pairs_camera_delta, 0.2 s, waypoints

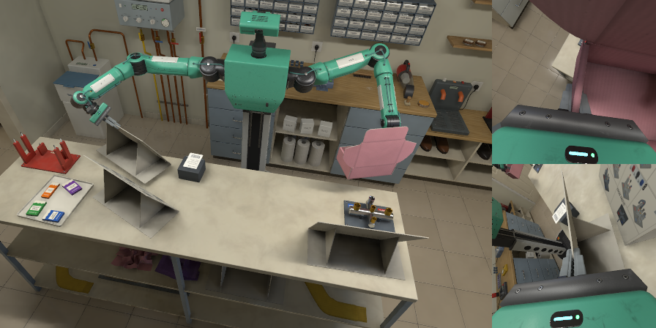R -654 -192 1652, 71 56 42, -54 82 -18, 3. L 727 -8 1682, 4 94 33, -99 9 -14, 9. Base. Camera 1308, 4 -72 -70

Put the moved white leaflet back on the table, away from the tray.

R: position x=+0 y=-13 z=-12 rotation rx=+0.0 ry=+0.2 rz=-0.2 grip=-3 | L: position x=+0 y=+0 z=+0 rotation rx=-0.1 ry=-0.2 rz=+0.2 grip=-5 | base forward=+0 left=+0 turn_left=+0.0
